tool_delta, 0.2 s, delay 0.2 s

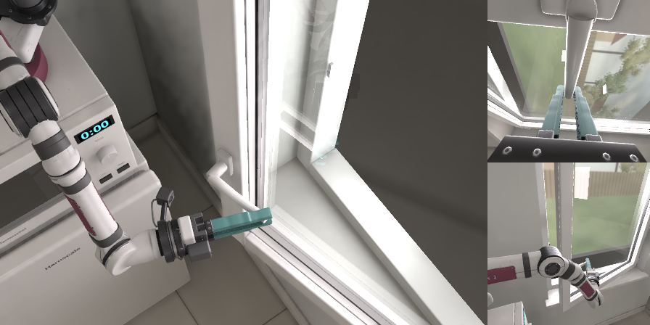R 18 1030 397, 97 0 24, 0 -100 -1, 17. Camera 2238, -1 90 43, 100 2 0

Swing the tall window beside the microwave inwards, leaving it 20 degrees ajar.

R467498464501506500484
